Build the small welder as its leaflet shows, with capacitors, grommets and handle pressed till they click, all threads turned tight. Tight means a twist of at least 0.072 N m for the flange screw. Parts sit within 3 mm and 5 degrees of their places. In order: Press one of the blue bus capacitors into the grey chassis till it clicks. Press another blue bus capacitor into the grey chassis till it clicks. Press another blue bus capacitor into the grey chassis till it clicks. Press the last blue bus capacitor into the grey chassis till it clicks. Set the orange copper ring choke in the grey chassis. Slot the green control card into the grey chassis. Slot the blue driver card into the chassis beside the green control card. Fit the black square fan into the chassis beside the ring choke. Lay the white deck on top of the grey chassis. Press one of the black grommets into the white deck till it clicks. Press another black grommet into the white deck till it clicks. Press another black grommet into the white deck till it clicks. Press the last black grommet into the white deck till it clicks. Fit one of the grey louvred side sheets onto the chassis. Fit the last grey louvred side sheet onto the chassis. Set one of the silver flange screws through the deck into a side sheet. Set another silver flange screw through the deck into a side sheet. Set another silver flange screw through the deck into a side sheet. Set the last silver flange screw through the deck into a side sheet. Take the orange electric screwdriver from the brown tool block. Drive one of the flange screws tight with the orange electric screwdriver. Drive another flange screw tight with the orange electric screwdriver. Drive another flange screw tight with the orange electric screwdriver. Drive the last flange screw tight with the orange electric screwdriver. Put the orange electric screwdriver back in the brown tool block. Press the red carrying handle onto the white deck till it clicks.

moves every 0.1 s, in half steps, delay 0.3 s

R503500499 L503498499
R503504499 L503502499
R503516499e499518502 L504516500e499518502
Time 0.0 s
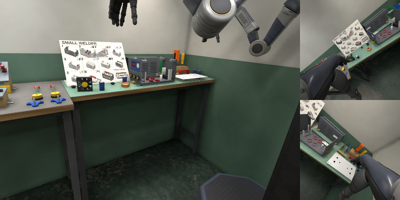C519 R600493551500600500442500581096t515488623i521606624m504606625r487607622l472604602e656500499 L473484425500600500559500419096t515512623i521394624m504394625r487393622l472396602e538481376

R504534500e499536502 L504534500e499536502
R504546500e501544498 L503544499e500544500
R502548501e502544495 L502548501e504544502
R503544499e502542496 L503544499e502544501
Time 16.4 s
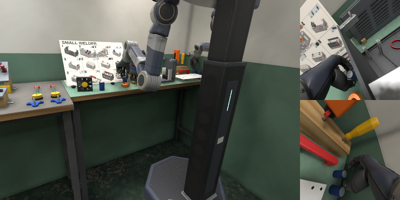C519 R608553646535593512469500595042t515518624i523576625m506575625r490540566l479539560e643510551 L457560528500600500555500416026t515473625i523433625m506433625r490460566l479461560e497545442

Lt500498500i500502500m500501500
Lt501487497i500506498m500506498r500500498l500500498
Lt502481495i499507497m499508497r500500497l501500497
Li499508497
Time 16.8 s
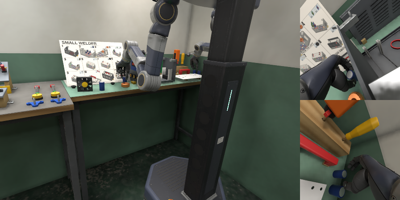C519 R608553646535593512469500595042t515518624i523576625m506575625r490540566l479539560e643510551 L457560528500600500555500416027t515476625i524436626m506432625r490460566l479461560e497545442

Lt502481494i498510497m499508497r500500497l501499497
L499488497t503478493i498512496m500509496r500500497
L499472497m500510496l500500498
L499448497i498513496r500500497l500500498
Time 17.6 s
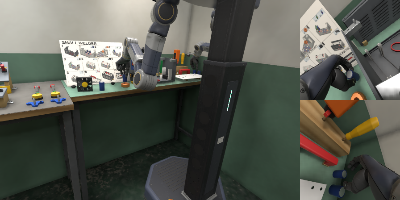C519 R608553646535593512469500595042t515518624i523576625m506575625r490540566l479539560e643510551 L456552528500600500555500416022t515472624i524436625m506434624r490460560l479460554e486542443

L504396501500502500500t504470488i498516494m500513495
L517402511500504500500t504469487i498517493m500514494r499499499l500499499
L534412522500506500500t504469488i497517494l500499499e431430569
L552432536500510500500r500499499e436422563
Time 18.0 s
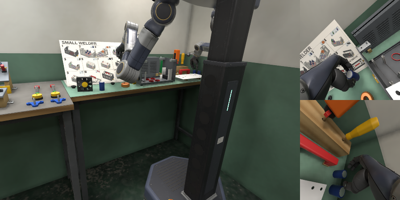C519 R607553646535593512469500595042t515518624i523576625m506575625r490540566l479539560e643510551 L457527528500600500554500416021t515472624i524436625m506434625r490459557l478459552e464531451

L569458549500514500500e446420554
L579484555500516500500e459426548
L581504556501516498500e474438548
L579520555501516498500e499468551
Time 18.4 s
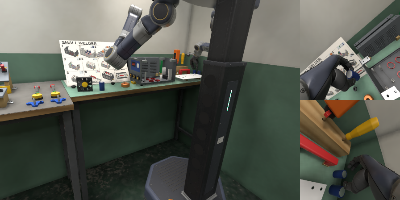C519 R608553646535593512469500595042t515518624i523576625m506575625r490540566l479539560e643510551 L466513535499600500549500413021t515472624i524436625m507434625r490458556l478458551e450514465

R499496497 L577532555501516498500e520494553
L569550549501514498500t504473490i498515495m499512495r499499499e527514539
L554570537502512501500t504471489i498517494m499514495e527530517
L536586523502508501500t504469488m499514494e525544491
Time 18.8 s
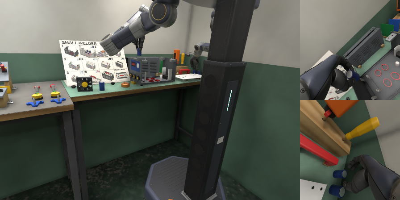C519 R608553646535593512469500595042t515518624i523576625m506575625r490540566l479539560e643510551 L484514548500600500538500408021t515472624i524436625m507434625r490458556l478458551e449506477

L516596509r500499500e530560469
L504596501
L499590497
L500574496
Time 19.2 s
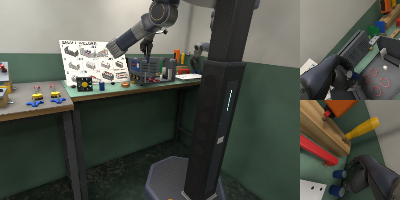C519 R608553646535593512469500595042t515518624i523576625m506575625r490540566l479539560e643510551 L495534556500600499531500405021t515472624i525437625m507434625r490457555l478458551e455515477

L500552496
L499534497
L501520498t503477492i497513495m499511496
L499510497t503478493i497512496m499510496
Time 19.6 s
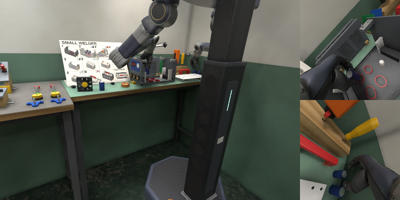C519 R607553646535593512469500595042t515518624i523576625m506575625r490540566l479539560e643510551 L495549555500600500531500405021t515472624i525437625m507434625r490457556l478458551e460524469

L499504497
L499502497
hold
hold
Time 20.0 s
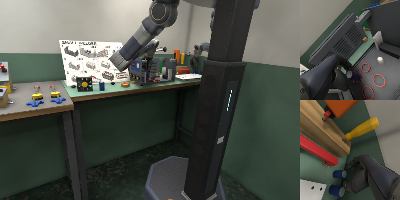C519 R607553646535593512469500595042t515518624i523576625m506575625r490540566l479539560e643510551 L495554556500600500531500405022t515472624i524436625m506434625r490457556l478458551e461525467

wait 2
L499498497501500498500
L497500497
L497500497503500499500
L499502497
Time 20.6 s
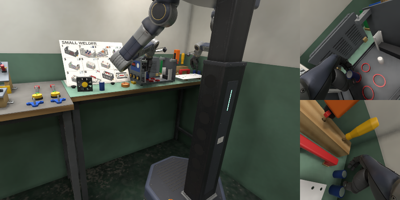C519 R607553646535593512469500595042t515518624i523576625m506575625r490540566l479539560e643510551 L495554556500600500531500405022t515472624i524436625m506434625r490457556l478458551e461525467

L501504498
L501506498
L500506496
L498506495e496496499
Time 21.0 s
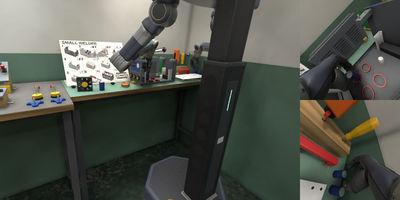C519 R607553646535593512469500595042t515518624i523576625m506575625r490540566l479539560e643510551 L494555556501600501531501405022t515472624i524436625m506434625r490457556l478458551e461526466

L499508497
L497512497t503474491i497514495m500511496
L497514497t504471489i497516494m500512495
L497518497t504468488i497518494m500513495
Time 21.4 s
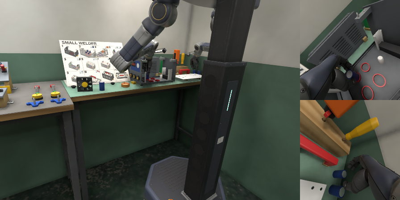C519 R608553646535593512469500595042t515518624i523576625m506575625r490540566l479539560e643510551 L494556556501600501531501405022t515472624i524436625m506434624r490457556l478458551e460526466

L497522497t504468487i498517494
L497526497
L495528496i498516494m499513495
L495530496
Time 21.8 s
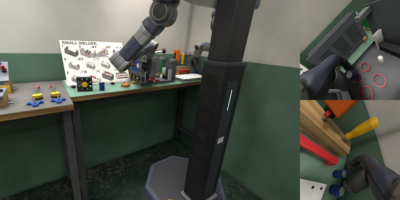C519 R608553646535593512469500595042t515518624i523576625m506575625r490540566l479539560e643510551 L494556556501600502531502405021t515472624i523437625m506435624r490457556l478458551e461526465

L495530496
hold
hold
L497520497
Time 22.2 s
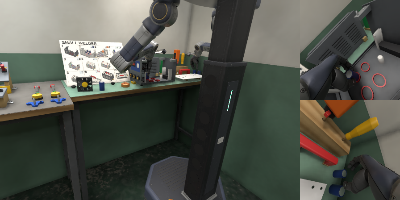C519 R608553646535593512469500595042t515518624i523576625m506575625r490540566l479539560e643510551 L494557556501600503531502405021t515472624i524437625m505435623r490457556l478458551e461527464

L497514497
L499508497
L499502497
L500496496
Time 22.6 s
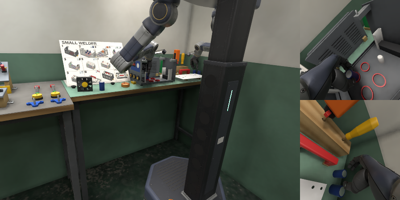C519 R608553646535593512469500595042t515518624i523576625m506575625r490540566l479539560e643510552 L494557556501600502531502405021t515472624i524437625m505435624r490457556l478458551e461526464

L501492496
hold
Lt503475492i498513496m501510496
Lt503475491m501511496
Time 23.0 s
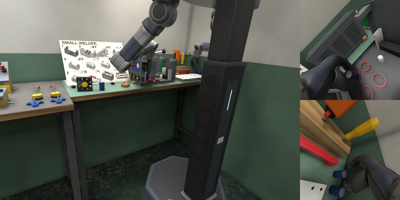C519 R607553646535593512469500595042t515518624i523576625m506575625r490540566l479539560e643510551 L494556556501600501531501405021t515472624i524437625m505435624r490457556l478458551e461526465

L499498497t503472489i498515495m500513495
L499502497t504468487i497517494m499514494
Lt503472490i497515495m499513495
Lt504469488i497517494m500514494
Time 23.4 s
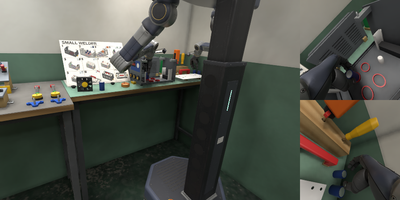C519 R607553646535593512469500595042t515518624i523576625m506575625r490540566l479539560e643510551 L494556556501600501531501405021t515472624i524436625m506434624r490457556l478458551e461526465

hold
hold
L500496496
L501492496
L501492496t503472490i497515495m499513495
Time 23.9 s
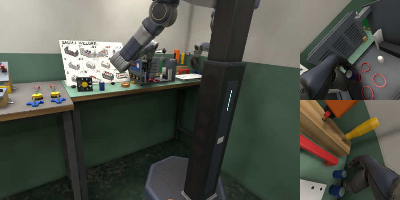C519 R607553646535593512469500595042t515518624i523576625m506575625r490540566l479539560e643510551 L494556556501600501531501405021t515472624i524436625m506435624r490457556l478458551e461526465

L499496497t502478493i498512496m500510496
L499500497
hold
hold
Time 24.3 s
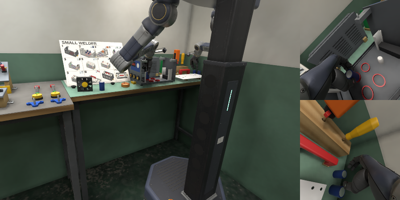C519 R607553646535593512469500595042t515518624i523576625m506575625r490540566l479539560e643510551 L495555555501600501531501405021t515472624i524436625m505435624r490457556l478458551e461526466

L499500497
hold
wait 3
L498500499499500502500
hold
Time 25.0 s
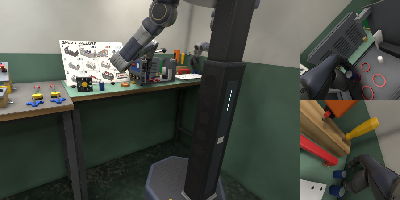C519 R607553646535593512469500595042t515518624i523576625m506575625r490540566l479539560e643510551 L495555555501600501531501405022t515472624i524437625m506435624r490457556l478458551e461526466

L499502497t503477493i498511497
hold
L499502497
L499504497
L499506497
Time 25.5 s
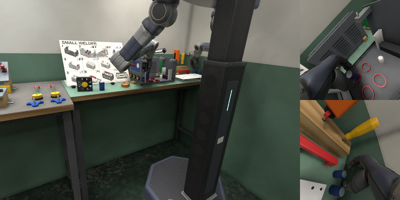C519 R607553646535593512469500595042t515518624i523576625m506575625r490540566l479539560e643510551 L494556556500600501531501405022t515472624i525436625m506434624r490457556l478458551e461526466

L499510497t503474491i497513496m499511496
L497514497t504471489i497515495m499513495
L497516497500500500500t504468487i497517494m499514494
L495520496e499502493
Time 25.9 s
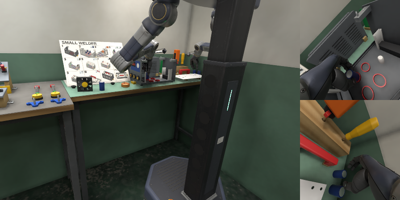C519 R608553646535593512469500595042t515518624i523576625m506575625r490540566l479539560e643510551 L494556556500600501531501405022t516472624i525436625m506435624r490457556l478458551e461526466

L495524496e499502493
L495526496t503469487i497516494m500513495
L495530496
L493532495
